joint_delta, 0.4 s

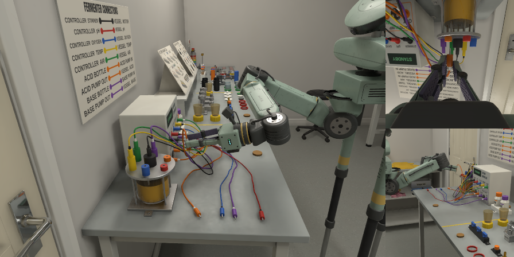R joints 16 115 -91 117 40 -104 -74, 764 264 199, 96 -15 -23, 16 99 0, 13. Torso joints 595. Base. Camera 692 969 528, 9 -92 -37, -100 -8 -4

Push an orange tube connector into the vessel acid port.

R507459461432396551467487 T501 B500500500
